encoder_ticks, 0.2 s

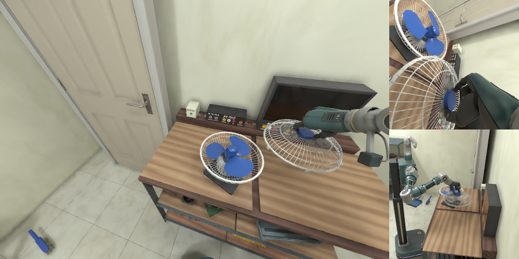R joints 116 109 -95 118 89 -64 -44, 416 -466 271, 37 -41 -83, 74 67 0, 29, tips 14 17 124, 15 77 125, 6 45 63, -10 43 56, -22 42 51. Torso joints 717. Base. Camera 134 -18 595, 74 -10 -67, -14 -99 0
3373,3289,970,3394,3059,1323,1548,29,14,17,124,15,77,125,6,45,63,-10,43,56,-22,42,51,717,0,0,2048

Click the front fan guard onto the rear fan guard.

3362,3262,983,3441,3084,1329,1569,13,14,29,122,16,65,123,6,45,63,-10,43,56,-22,42,51,717,0,0,2048
